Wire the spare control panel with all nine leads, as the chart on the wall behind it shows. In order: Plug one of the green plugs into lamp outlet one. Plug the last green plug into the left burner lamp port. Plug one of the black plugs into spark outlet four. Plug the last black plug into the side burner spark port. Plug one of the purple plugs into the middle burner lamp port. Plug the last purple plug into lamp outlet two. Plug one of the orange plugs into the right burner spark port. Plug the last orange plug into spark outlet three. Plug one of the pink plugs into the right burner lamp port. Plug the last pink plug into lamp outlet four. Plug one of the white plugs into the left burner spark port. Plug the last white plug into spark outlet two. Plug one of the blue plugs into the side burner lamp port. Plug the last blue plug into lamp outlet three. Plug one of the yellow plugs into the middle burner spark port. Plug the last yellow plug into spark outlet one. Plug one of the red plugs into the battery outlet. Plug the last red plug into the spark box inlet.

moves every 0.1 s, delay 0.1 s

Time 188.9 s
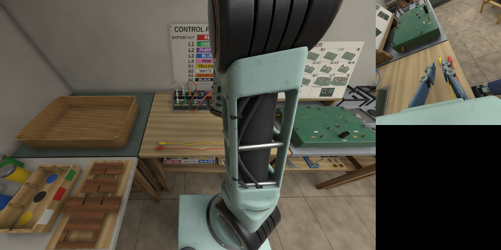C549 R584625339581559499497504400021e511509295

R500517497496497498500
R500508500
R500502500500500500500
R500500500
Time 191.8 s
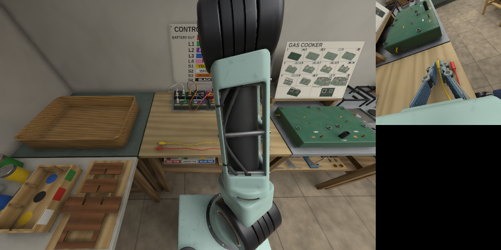C549 R592627341577563499492508401012e515509298

R474479520510511510500
R472484523510511510500
R470486525510510511500
R471487524510510511500
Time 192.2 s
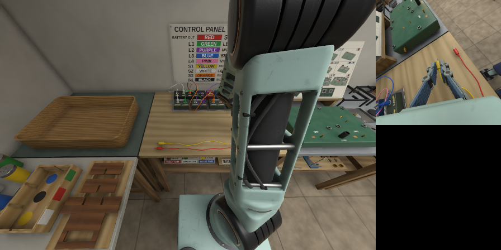C549 R580619350566575498474520405012e520505290

R470487524510511511500
R469487524510510511500
R470487524511510510500
R470486524511511511500
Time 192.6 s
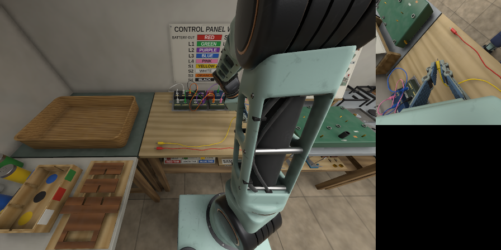C549 R567613361554584501456529415012e521505288

R470486525510511511500
R470486525510510511500
R470486525511510511500
R470486524511510511500
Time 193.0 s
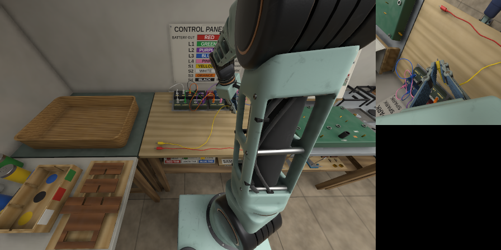C549 R554607372540591508438533429012e521504288

R470486524511510511500
R470487524511510511500
R470487525511511511500
R469489525510511511500
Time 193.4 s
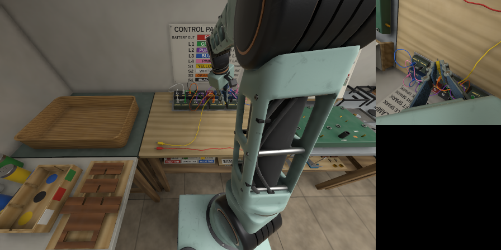C549 R541601383528595518423533445012e520505288

R468490526510510511500
R468492526511510511500
R469494525511510510500
R468495526511510511500
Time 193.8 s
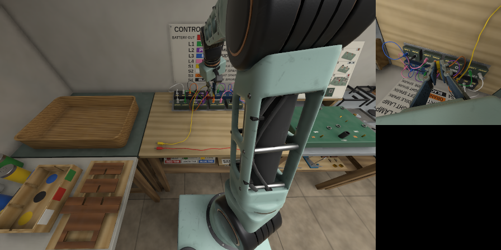C549 R527598394517594529411527464012e518506290

R468497526511510511500
R470503525511510511500e490504505
R473513522511510511500
R479524517511510511500
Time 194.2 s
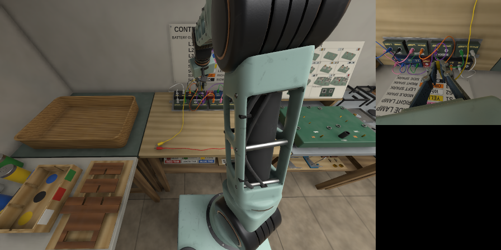C549 R514599405507591542403516482012e515507293

R488534511511510511500
R495537505511510510500
R499534501509509509500
R501528499506506506500
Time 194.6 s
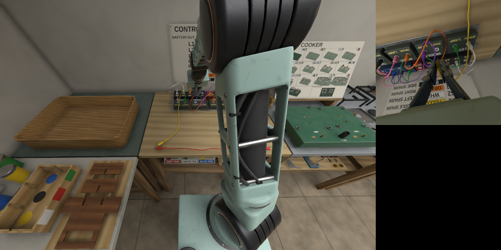C549 R511614409502584555400503498012e513509295

R502521499503503503500
R501513499
R500507499
R500502500500500500500
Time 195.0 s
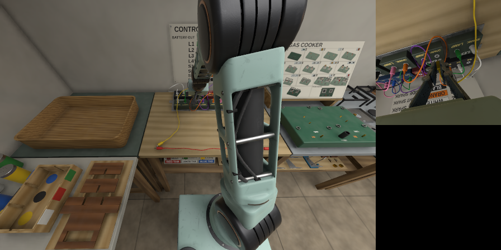C549 R511620408501582557400500501012e513510298

R500500500
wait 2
R500503500
R500507500501501501500
R500508500
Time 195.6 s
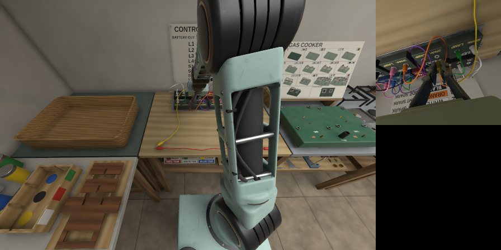C549 R511621409501582557400500501012e512510298

R500506500
R500506499
R500505500
R500504499
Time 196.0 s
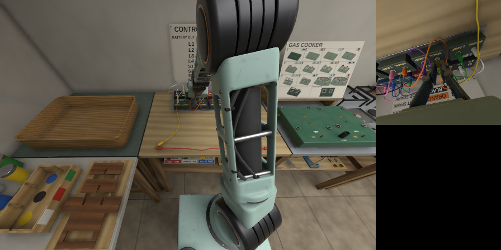C549 R511623409501581558400499502012e512511299

hold
hold
R500507500
R500512500498500499500
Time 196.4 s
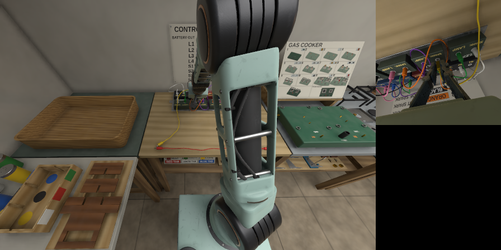C549 R511624409501581559400499502012e512511300

R500515500
R500516498497500500500
R500516498
R500510498
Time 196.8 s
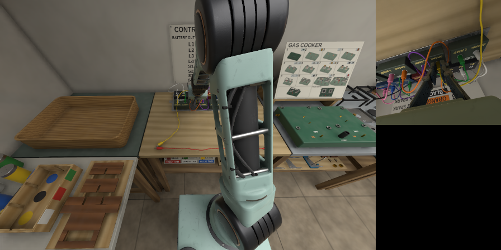C549 R511626409501581559400499502012e512512302

R500505499498499500500
R500499499499499500500
R500498499
hold
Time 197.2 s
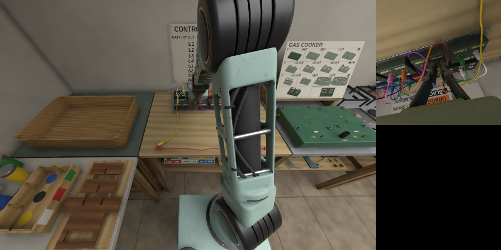C549 R511626408500581558400499501012e513512301

R500499500
R500501500
hold
hold
R500501499500500500510
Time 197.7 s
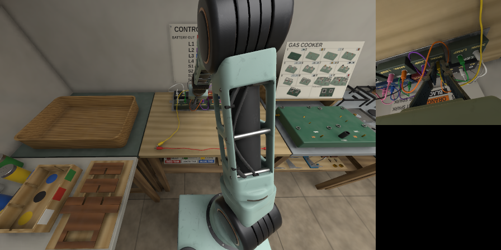C549 R511626409500581558400499501012e513512301

R500501499500500500509
hold
hold
R500495503
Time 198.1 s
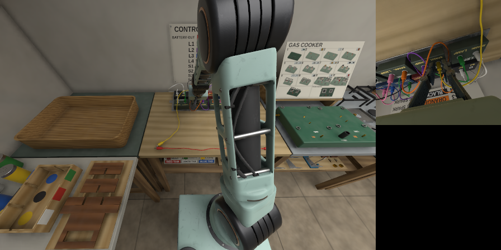C549 R511627408500581558400499501021e513512301

R500487507
R500478503498501500500
R500471491496502501500
R500467483493504504500
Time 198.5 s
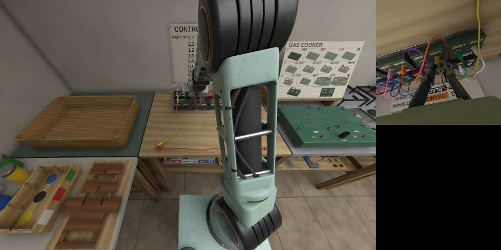C549 R511620409501583556400499502021e513509297

R501469481488506506500
R500473482485507507500
R499474481484507507500
R497477479484507507500
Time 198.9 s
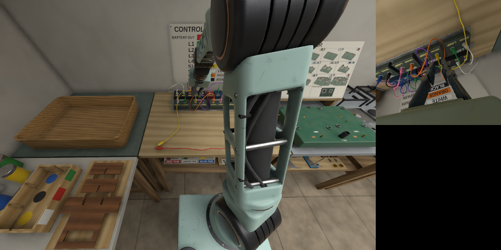C549 R511607401497591542401491512021e517506291

R492481477484508508500
R487490475484507508500
R483498473484507508500
R481504473484507507500
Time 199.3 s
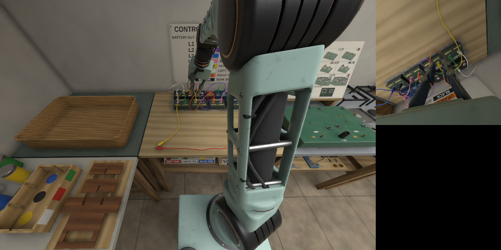C549 R507599391489597521405484525021e517507292

R479507473484507507500
R480508474484507508500
R480509473484508508500
R481509474484507508500
